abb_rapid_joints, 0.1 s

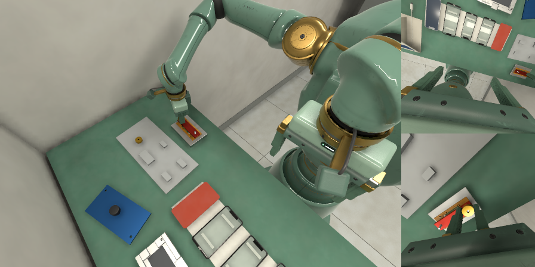R joints 53 96 -61 114 111 -85 70, 359 -493 52, 0 0 -100, -44 -90 0, 26. L joints 136 3 -94 87 161 -110 118, 409 -52 326, 0 0 -100, 0 -100 0, 110. Torso joints 260. Base. Camera 629 -62 657, -37 -44 -82, -72 69 -5
T_ROB_R: MoveAbsJ [53.0,96.3,-60.6,113.8,111.2,-84.7,70.1], vmax, fine, tool0;
T_ROB_R: g_MoveTo 25.9;
T_ROB_L: MoveAbsJ [135.9,3.3,-94.1,86.8,160.5,-110.1,118.0], vmax, fine, tool0;
T_ROB_L: g_MoveTo 110.0;
Set_torso [259.9];
Set_base [0.0,0.0,0.0];

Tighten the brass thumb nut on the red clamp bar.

T_ROB_R: MoveAbsJ [51.1,96.1,-58.8,113.5,111.3,-84.7,98.1], vmax, fine, tool0;
T_ROB_R: g_MoveTo 15.4;
T_ROB_L: MoveAbsJ [135.9,3.3,-94.1,86.7,160.5,-110.1,117.9], vmax, fine, tool0;
